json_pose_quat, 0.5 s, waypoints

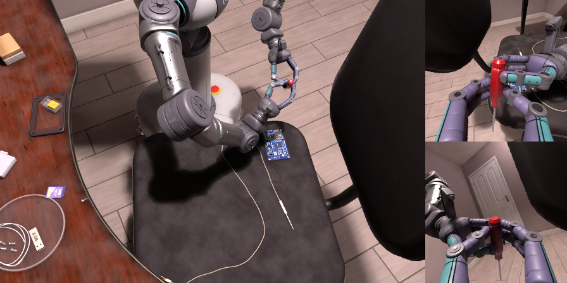R 332 -147 658, 44 80 40, 89 -35 -29, 9, tips 0 -11 96, 8 9 97, -8 10 96. L 330 -128 646, 55 -70 -45, -83 -52 -21, 10, tips 0 12 96, 8 -10 97, -8 -10 97. Camera 337 -774 1344, -17 51 -85, 95 31 0
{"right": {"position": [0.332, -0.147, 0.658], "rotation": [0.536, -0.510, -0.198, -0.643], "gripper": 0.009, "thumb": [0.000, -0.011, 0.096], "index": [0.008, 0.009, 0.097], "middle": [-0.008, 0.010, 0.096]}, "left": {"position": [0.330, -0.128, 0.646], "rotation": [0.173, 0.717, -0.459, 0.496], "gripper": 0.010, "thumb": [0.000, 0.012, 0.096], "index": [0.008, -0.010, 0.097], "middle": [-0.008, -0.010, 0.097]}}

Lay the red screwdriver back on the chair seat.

{"right": {"position": [0.331, -0.147, 0.658], "gripper": 0.000, "thumb": [0.000, 0.002, 0.090], "index": [0.008, -0.002, 0.092], "middle": [-0.008, 0.001, 0.093]}, "left": {"gripper": 0.018, "thumb": [0.000, 0.016, 0.096], "index": [0.008, -0.014, 0.097], "middle": [-0.008, -0.014, 0.097]}}
